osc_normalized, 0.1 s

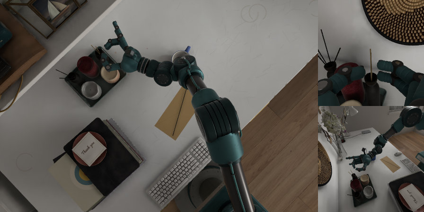R 854 -91 186, 91 41 -5, 41 -91 -6, 18, tips 0 -19 128, 35 102 129, 12 17 131, -12 18 131, -35 99 132. Camera 500 -31 1341, 5 -5 -100, -70 -71 0

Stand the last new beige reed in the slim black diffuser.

[-0.063, -0.009, 0.039, -0.013, 0.073, -0.043, 0.41, 0.000, -0.021, 0.006, 0.000, 0.000, 0.000, 0.000, 0.021, -0.006, 0.000, 0.023, -0.006, 0.000, 0.000, 0.000]
